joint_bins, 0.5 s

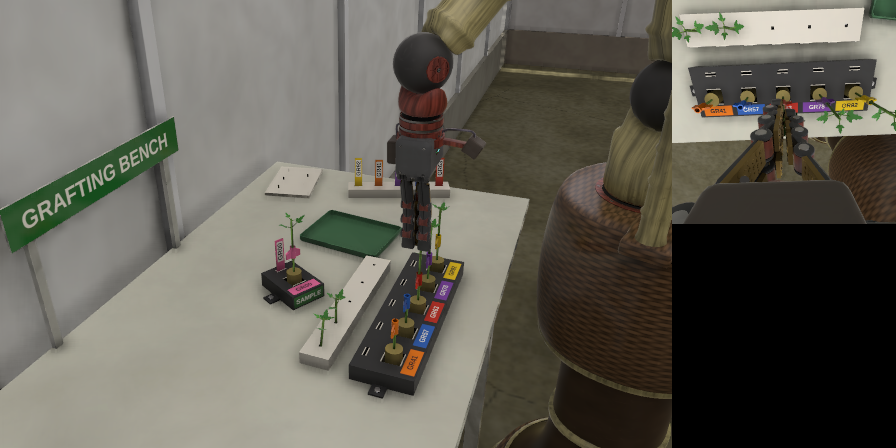R joints -63 4 33 98 0 46 45, 255 451 165, -1 -2 -100, 30 -95 1, 1. Torso joints 247. Base. Camera -208 1210 669, 56 -68 -48, -77 -63 -1

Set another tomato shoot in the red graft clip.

128 128 128 128 128 128 128 24 128 128 128 128
